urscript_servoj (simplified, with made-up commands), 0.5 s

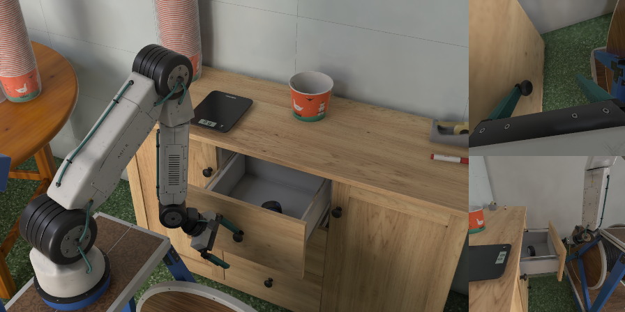R joints 103 51 138 -138 50 30, 22 -429 664, -61 -33 -72, -21 94 -25, 110. Camera -562 594 1948, 37 -69 -62, -89 -45 -3
servoj([1.8046, 0.8954, 2.4051, -2.4039, 0.8759, 0.5270])
rq_move(0)

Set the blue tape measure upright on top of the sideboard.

servoj([1.8129, 0.7117, 2.4165, -2.0536, 0.8064, 0.3257])
rq_move(7)
